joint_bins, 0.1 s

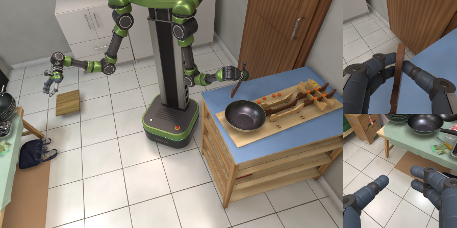R joints 42 26 102 60 -94 65, 645 -525 173, 79 -20 -57, -25 -97 0, 32, tips 0 -25 146, 12 24 147, -12 24 147. L joints 70 2 128 -52 -92 154, 15 604 127, -82 -2 -57, 2 100 -7, 3, tips 0 10 145, 12 -10 146, -12 -10 147. Torso joints 477. Base. Camera 1304 740 1206, -57 -32 -76, -40 91 -8

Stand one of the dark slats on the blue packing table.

128 128 128 128 128 128 65 128 128 128 128 128 128 128 128 128 128 126 125 128 131 132 0 128 128 128 128 128 128 128 128 128 128 128 128 128
